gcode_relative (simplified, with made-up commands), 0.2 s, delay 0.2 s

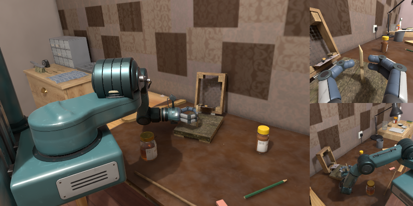R 559 232 91, 87 -50 1, -50 -87 0, 26, tips 0 -21 108, 10 19 109, -10 19 109. Camera 77 -469 515, 35 85 -40, 91 -41 -8

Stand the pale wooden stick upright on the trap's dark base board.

G91 G1 X-19.1 Y11.1 Z3.4 A0.0 B0.0 C0.0 S58.7
M100 (thumb) 0.0 -11.0 8.0
M100 (index) 0.0 13.1 10.1
M100 (middle) 0.0 13.0 10.0
